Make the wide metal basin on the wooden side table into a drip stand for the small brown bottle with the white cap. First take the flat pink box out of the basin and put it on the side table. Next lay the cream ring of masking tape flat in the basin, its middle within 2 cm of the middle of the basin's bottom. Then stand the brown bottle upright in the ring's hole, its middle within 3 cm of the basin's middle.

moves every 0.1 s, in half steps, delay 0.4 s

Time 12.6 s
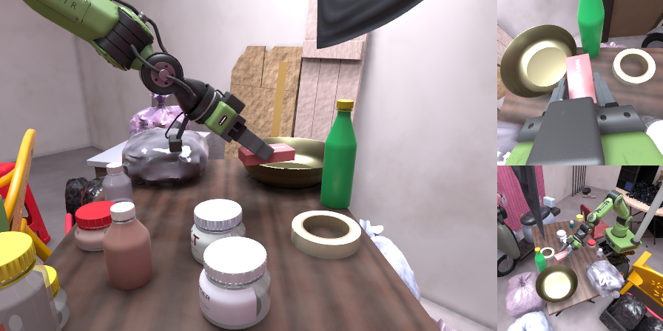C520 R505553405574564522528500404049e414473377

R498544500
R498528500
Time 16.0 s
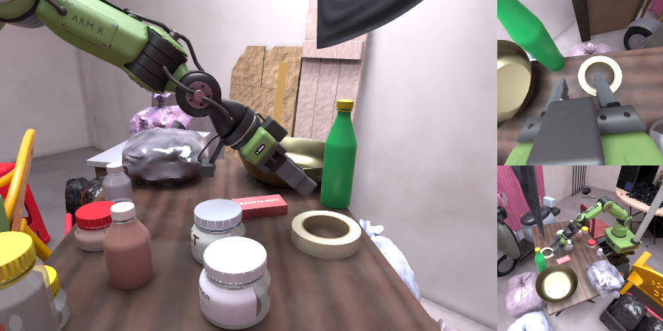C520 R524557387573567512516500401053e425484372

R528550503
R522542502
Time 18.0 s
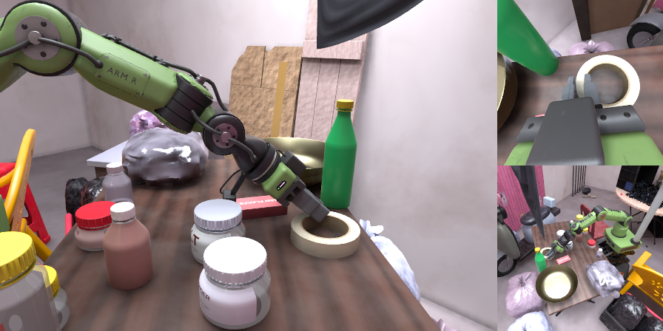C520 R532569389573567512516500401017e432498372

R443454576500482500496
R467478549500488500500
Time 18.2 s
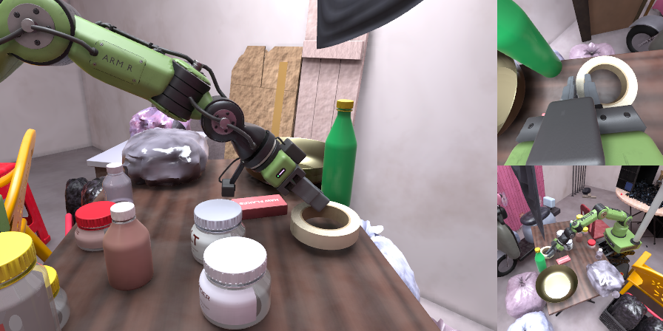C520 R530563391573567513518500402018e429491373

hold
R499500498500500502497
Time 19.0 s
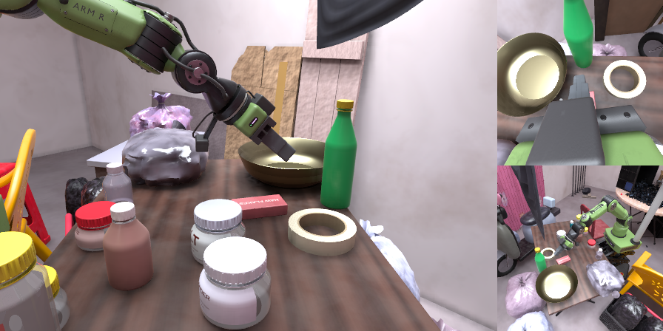C520 R519551405571567522530500404000e421481377

R524548440500514500540
R527552435500516498540
R524550440500514498540
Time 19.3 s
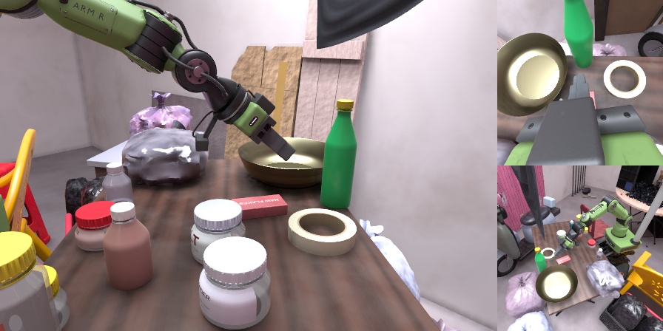C520 R519551405571567522530500404000e422482377

R518538455500512498540
R509520473500506500529
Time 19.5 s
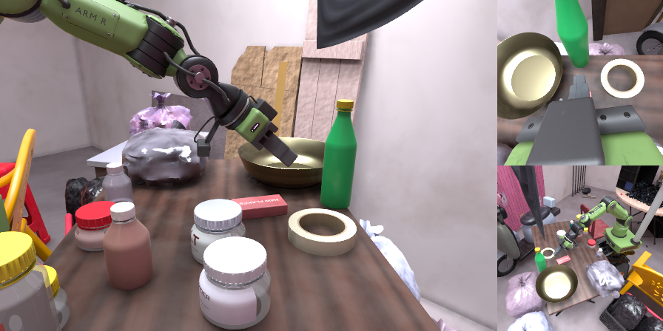C520 R521555401572567519525500403000e424485375

hold
hold
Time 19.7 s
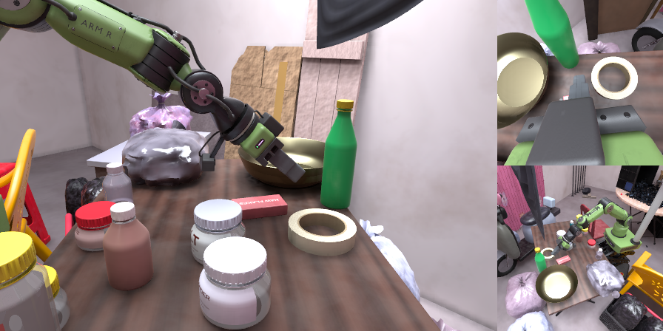C520 R525562393573567514519500402019e427488374

hold
hold
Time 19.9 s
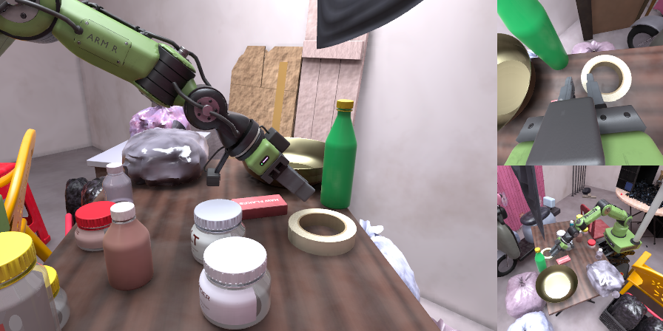C520 R526565390573567512516500401040e428491373

hold
R498496500
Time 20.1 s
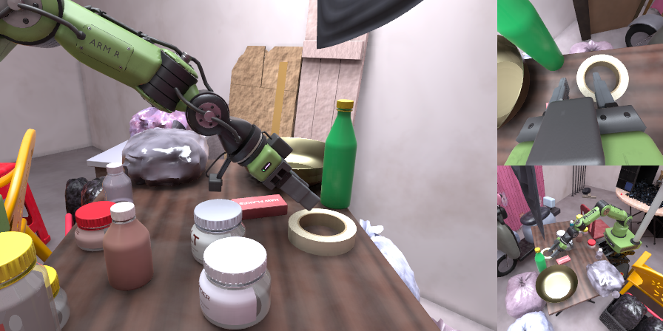C520 R526565389573567512516500401048e429491373

hold
R498496500
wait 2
R508506502501510502500
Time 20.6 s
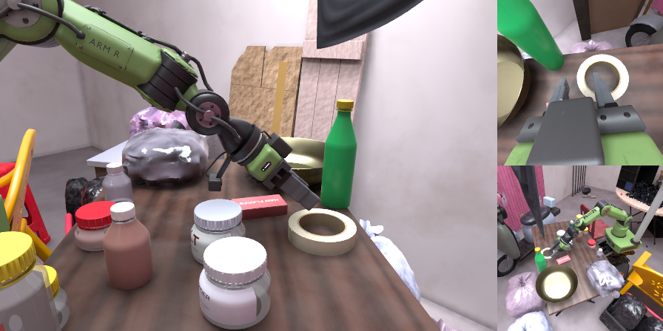C520 R526565390573567512516500401048e429491373

R518518503500516506500
R522532504500514506500
R521534499500508502492
R516528500
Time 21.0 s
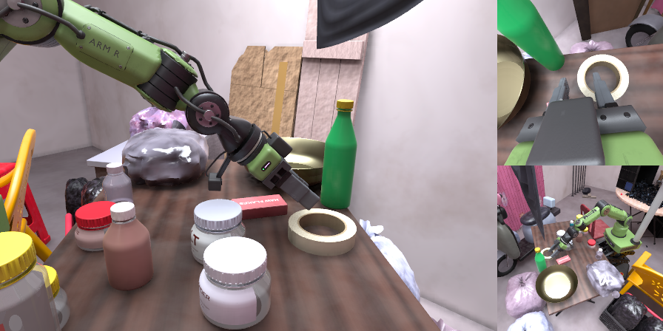C520 R527566390573568509512500401048e429491374

R510520501
R504510499500500500492
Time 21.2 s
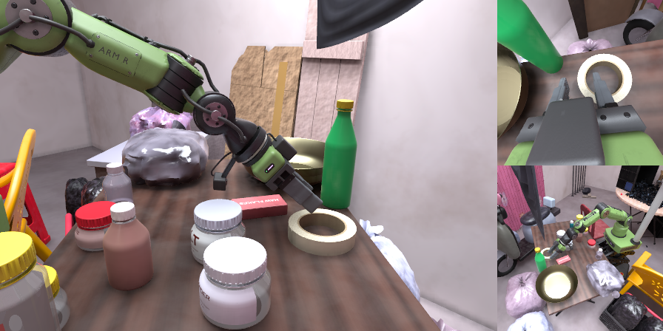C520 R529569390572569506509500400048e431496376

hold
R499496498500500500492
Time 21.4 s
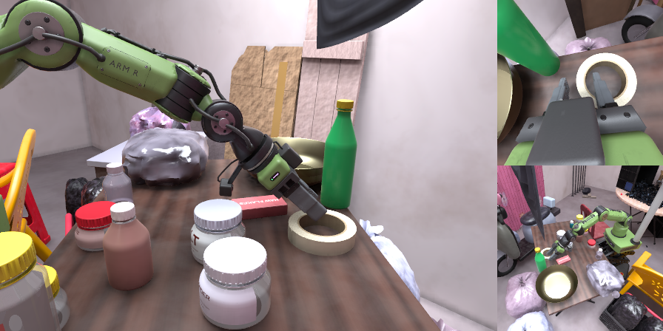C520 R531572390572569505507500400041e432500377

hold
R498496500500500500492
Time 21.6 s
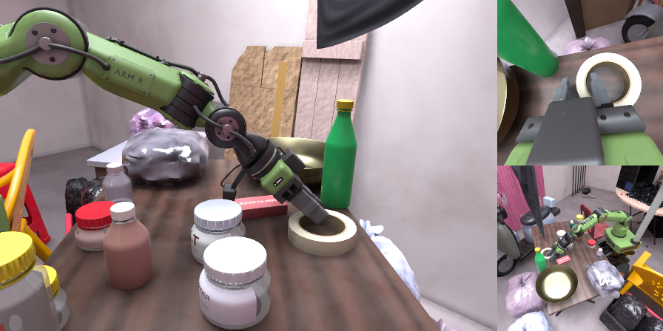C520 R532574391572570505507500400033e433502377

hold
R498496500500500500492
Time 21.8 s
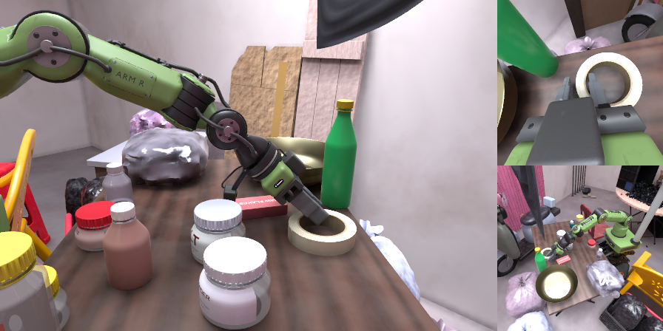C520 R532574390572570505507500400025e433502377

hold
hold
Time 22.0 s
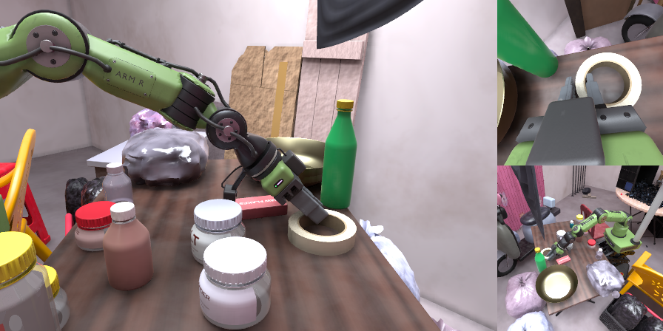C520 R532574390572570505507500400020e433502377

R499478498
R496456499
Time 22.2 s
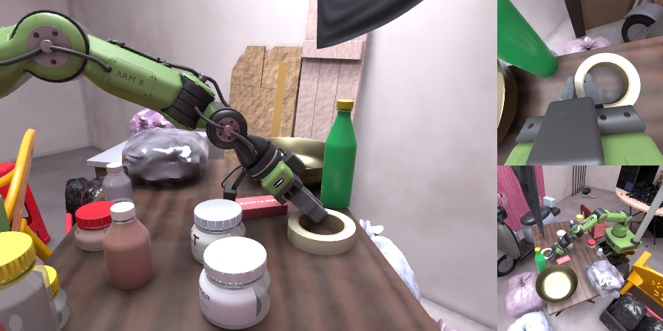C520 R532574391571570505507500400019e433502377

R488426507500496498500
R477410519500492500500
R459408539500486500500
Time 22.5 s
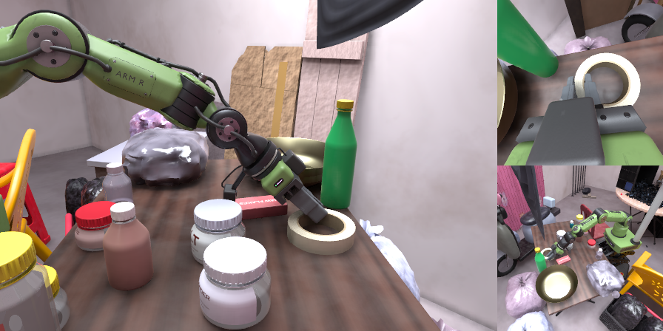C520 R532574391571570505507500400019e433502377

R442422557500480500500
R433442578500474500500
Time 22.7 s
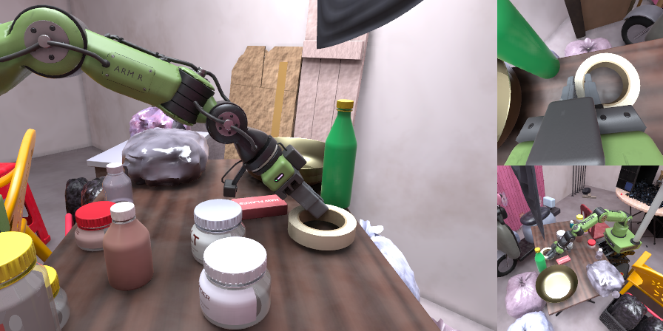C520 R532569391572570505507500400019e431497376

R433462590500470500500
R443482601500466500500
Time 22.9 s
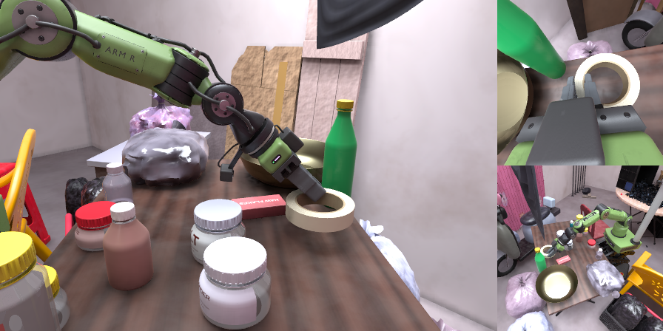C520 R528557395571570509512500401019e427490376

R453492612500464500500
R466502615500464500500
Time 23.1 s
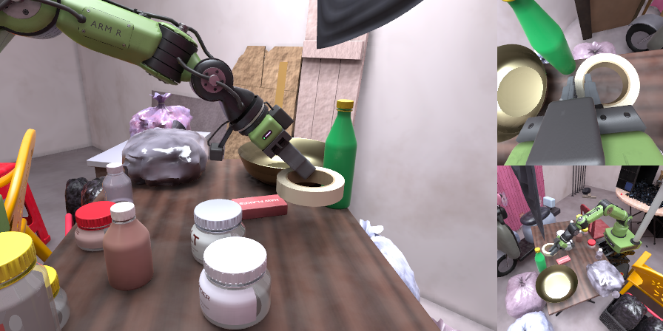C520 R523552400571569513519500402019e422483378

R478510616500466500500
R495518616500466500500
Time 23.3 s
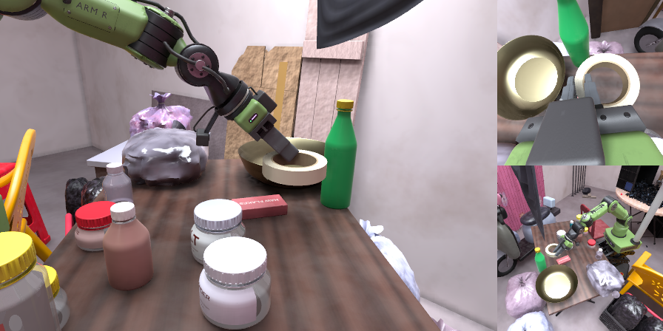C520 R516549410569569521529500404019e419480379

R507524611500468500500
R515536601502472499500
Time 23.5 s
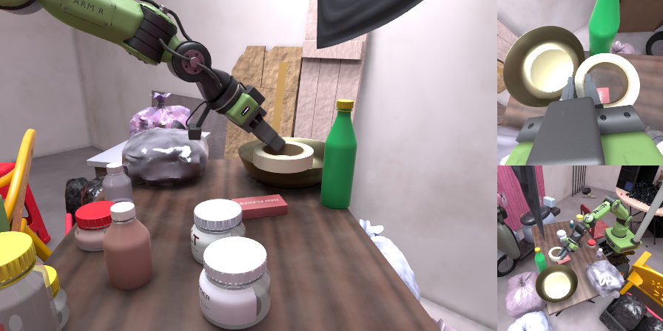C520 R512549422566569530541500409019e419481382

R521546588502476499500
R517554562500482498500
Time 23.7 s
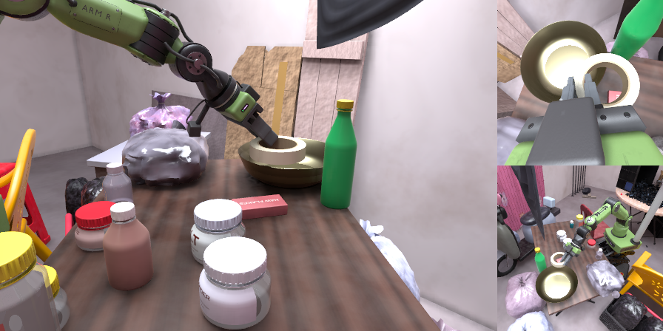C520 R511551434561570537552500414019e421486386

R511558536500490498500
R505538514502496499500
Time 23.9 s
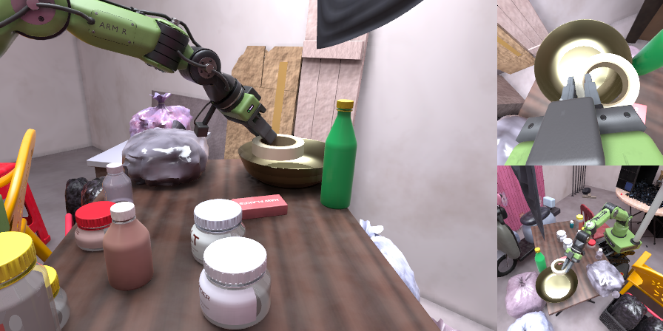C520 R512554445556570544561500421019e425496390

hold
hold
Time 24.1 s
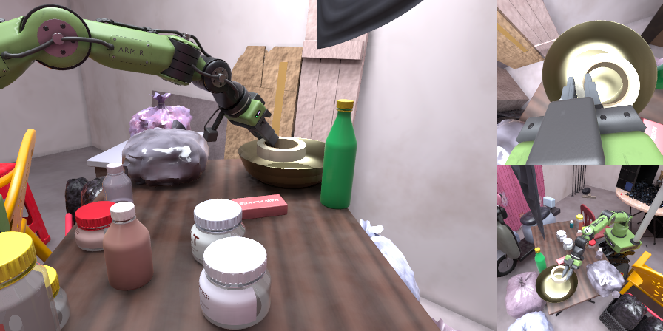C520 R514559454553570548567500426019e429509393

hold
hold
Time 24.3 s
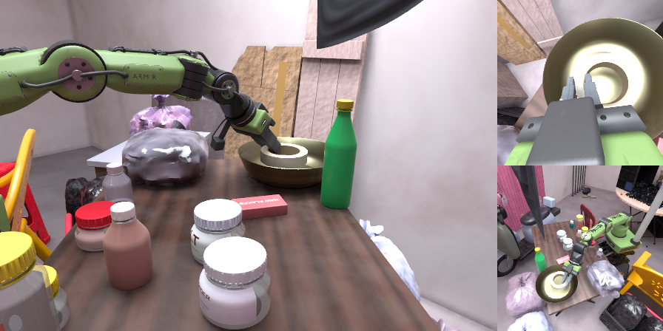C520 R515565457552570550569500428019e430516394

hold
R501502494501504502500
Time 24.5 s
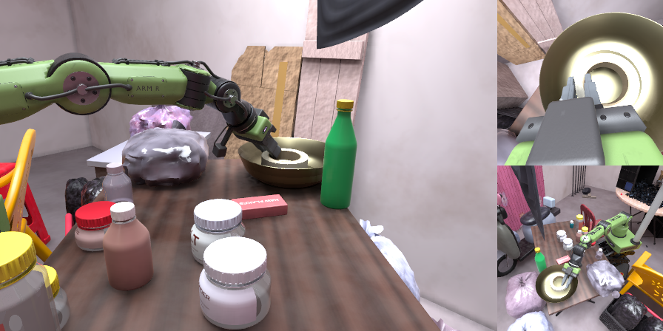C520 R515566457551569551570500428019e430516394

R504508493503506503500
R504514493503506503500
R501516496
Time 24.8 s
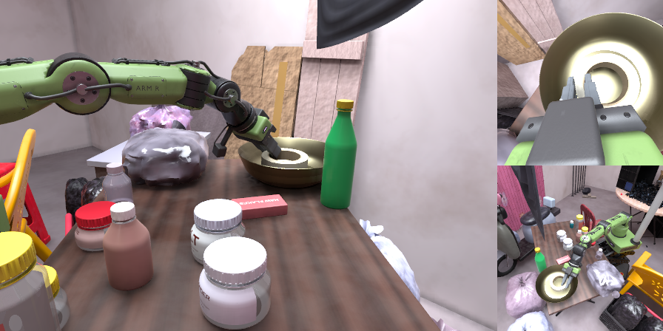C520 R515566457552569550570501428019e430516394

R499516498
R496512499
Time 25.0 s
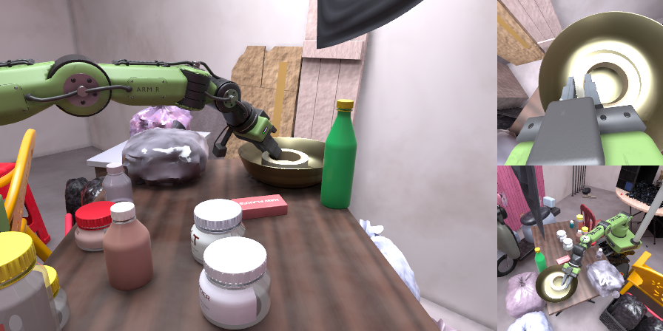C520 R516568457552569550568503427019e430518393

R497504497
R497500497
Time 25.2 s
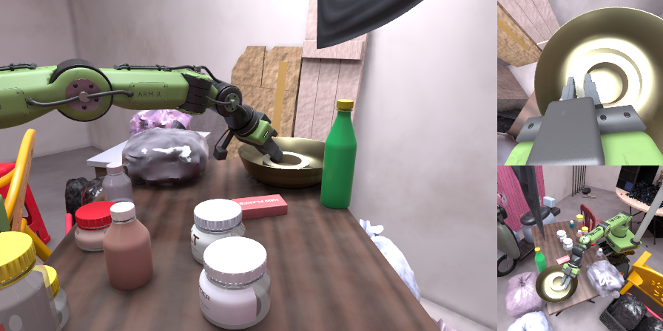C520 R517570456552570550567503426019e431520393

hold
hold
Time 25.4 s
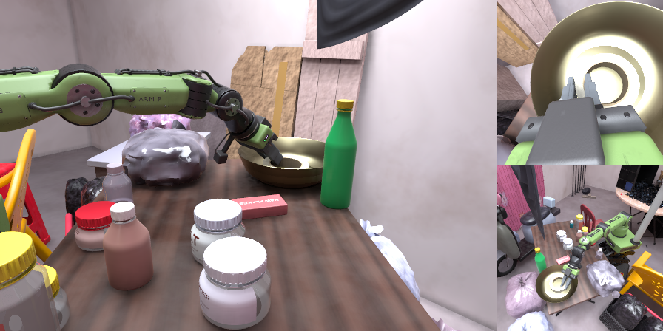C520 R516571457552569550567503426019e431521394

R499498498502500500519
hold
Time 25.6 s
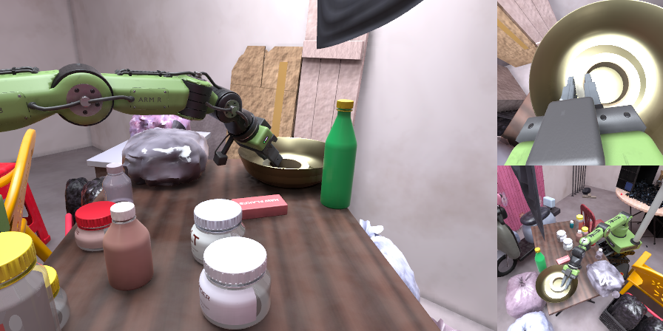C520 R516571457552569550567503426019e431521394

hold
R496496499
hold
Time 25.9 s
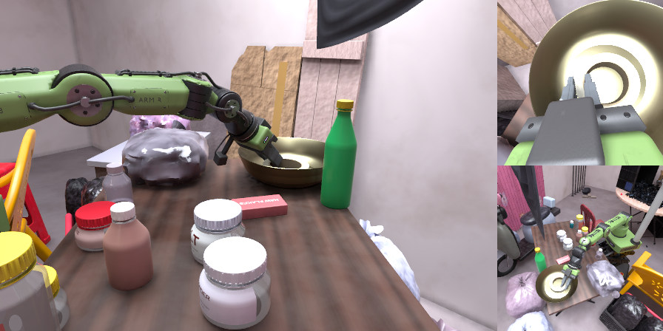C520 R517571457552569550567503426019e431521394

hold
R497496497
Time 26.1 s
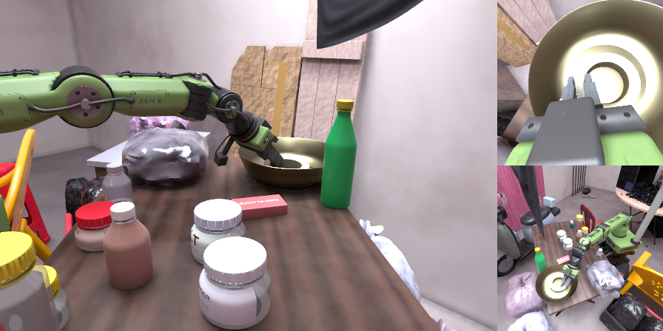C520 R517571457552569550567503426019e431521394

hold
hold
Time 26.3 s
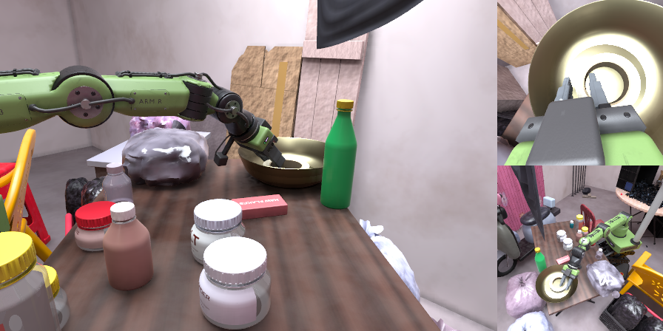C520 R517571457552569550567503426038e431521394

hold
hold
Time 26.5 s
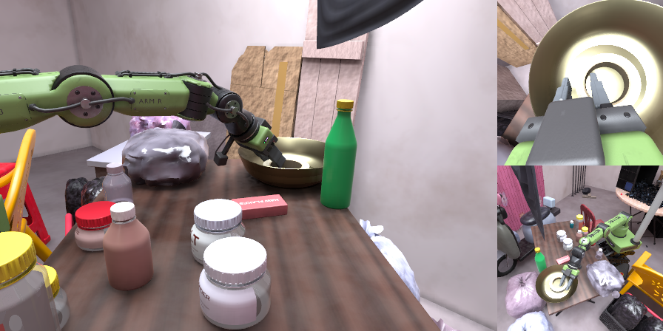C520 R516571457552569550567504426038e431521394

hold
R497496497
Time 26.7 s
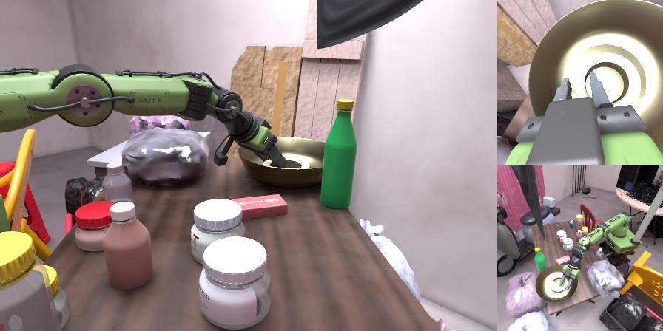C520 R517571457552569550567504426038e431521393

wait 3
R488480491
R480462480
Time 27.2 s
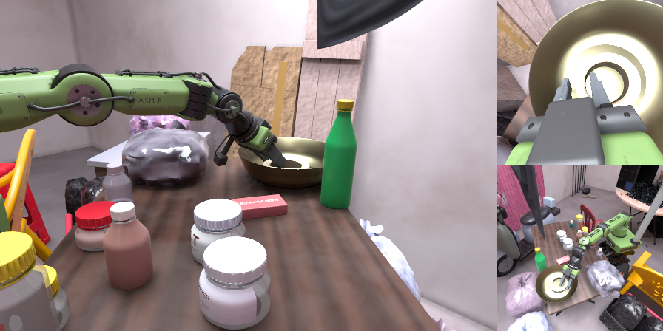C520 R516571456552569550567504426038e431520393

R467436460
R454430445500502500500e473370460
R445430424500504500500
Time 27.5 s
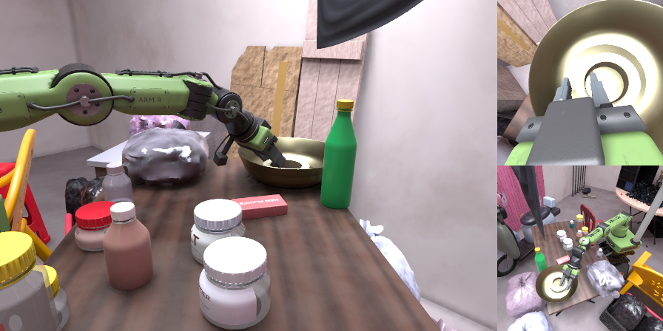C520 R516571456552569550567504426038e431518393

R440442412500506500500
R440454404500508498500
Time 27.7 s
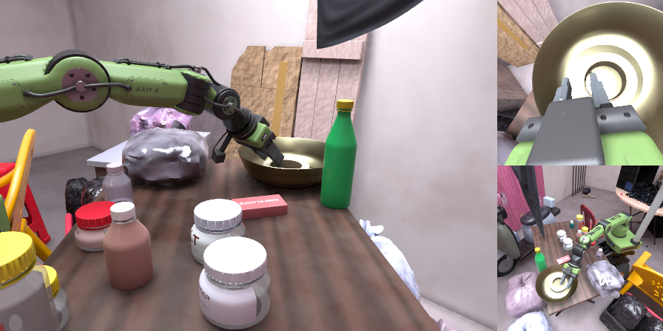C520 R514567454552569550567503426038e429506391

R439464402500508498500
R441472398500508498500
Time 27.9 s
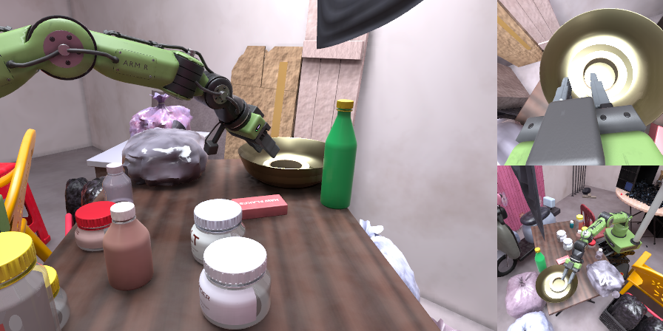C520 R509559448553569550566503425038e425492386

R443478392500508498510
R443482392500508498500
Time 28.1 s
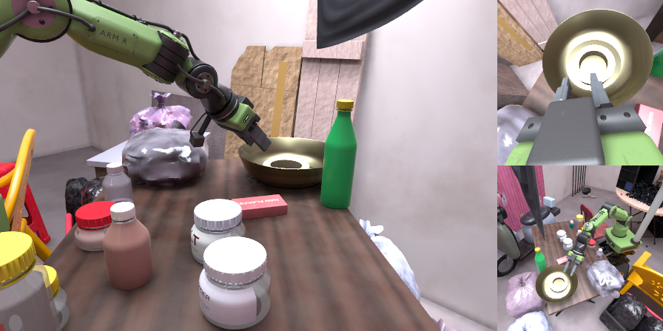C520 R502553436555568548564503423038e420481380

R443482392500510498521
R442482394500510498500
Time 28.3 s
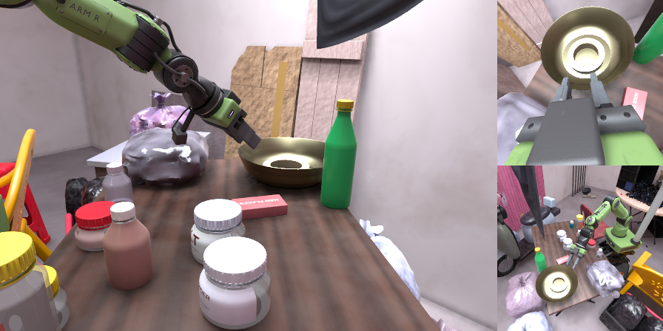C520 R497551429556567547562503422038e415473375

R442482394500510498520
R443484392500508498500
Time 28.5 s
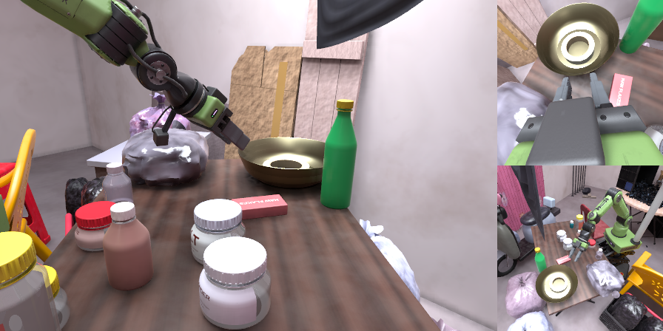C520 R491549418559567546560502420038e410467369

R443484392500508498507
R443484392500510498500
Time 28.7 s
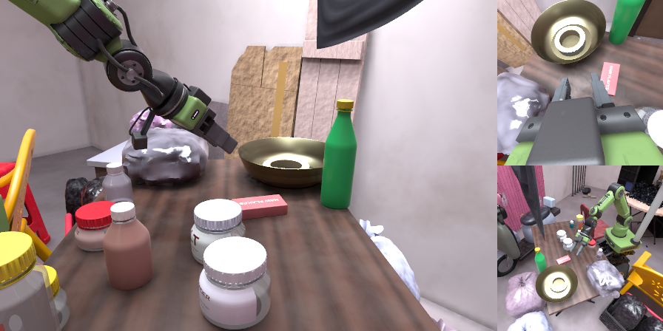C520 R486547408561566544557502418056e405462364

R443482392501510496500
R445484393501508496500
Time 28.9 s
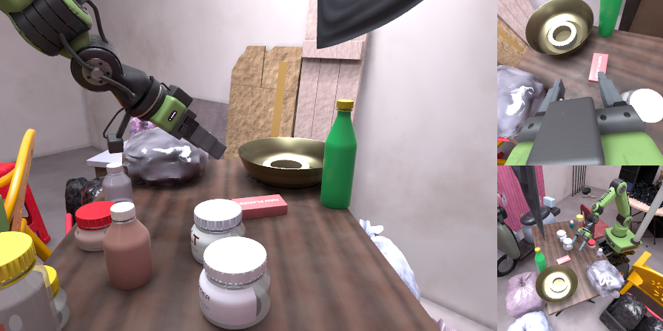C520 R478545394564565542554502416069e399459360

R445486393500508498500
R443490392500510498500
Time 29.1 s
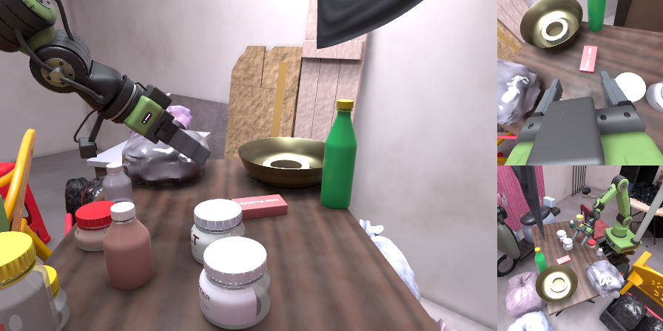C520 R472543384566564539551501414076e394456355

R444494397500510498500
R454506414500506498500
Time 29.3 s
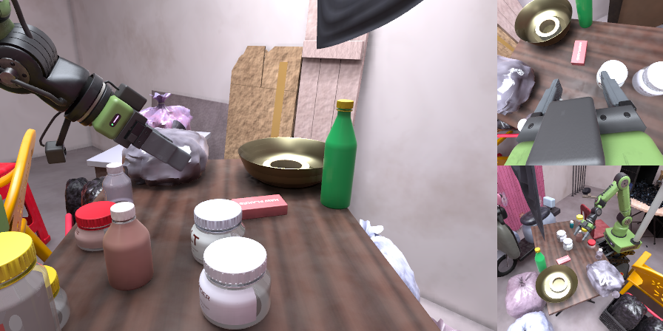C520 R468542376567563538548501412076e389454351

R467516436500504498500
R482516464
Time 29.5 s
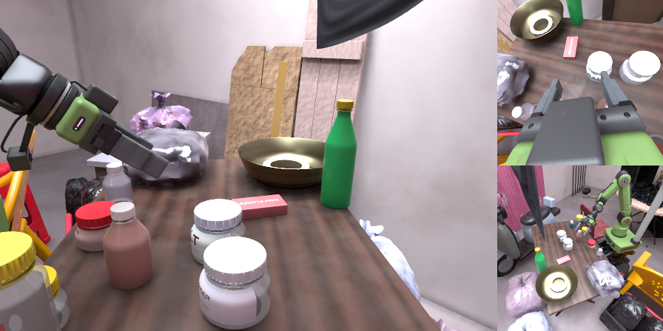C520 R462541365569563536545501411076e385453347

hold
hold
